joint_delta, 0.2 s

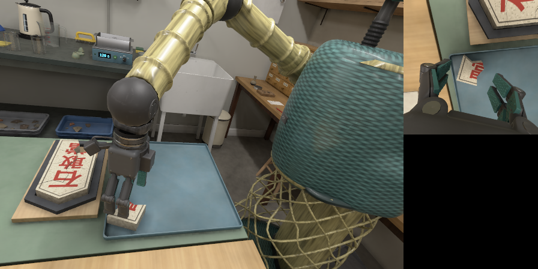R joints 116 -19 60 76 -53 -63 83, 627 398 904, 1 0 -100, -6 -100 0, 88. Torso joints 588. Camera 506 764 1306, -3 -87 -49, -98 -8 21

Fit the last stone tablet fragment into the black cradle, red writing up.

R501496498499503501510500
